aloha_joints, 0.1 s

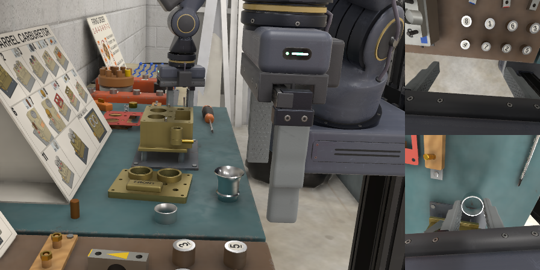R joints -31 43 -29 127 -3 16 87, 348 -158 843, 1 0 -100, -97 -25 -1, 36. L joints 39 14 -23 93 -5 57 -59, 260 587 988, 0 0 -100, 0 -100 0, 110. Torso joints 542. Base. Camera 331 936 1128, -4 -95 -30, -100 3 5
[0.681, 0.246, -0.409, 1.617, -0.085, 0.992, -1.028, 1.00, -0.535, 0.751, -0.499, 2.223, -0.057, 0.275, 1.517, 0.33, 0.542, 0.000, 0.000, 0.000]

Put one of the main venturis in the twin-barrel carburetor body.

[0.681, 0.248, -0.409, 1.617, -0.084, 0.991, -1.028, 1.00, -0.637, 0.648, -0.518, 2.189, -0.103, 0.438, 1.609, 0.01, 0.543, 0.000, 0.000, 0.000]
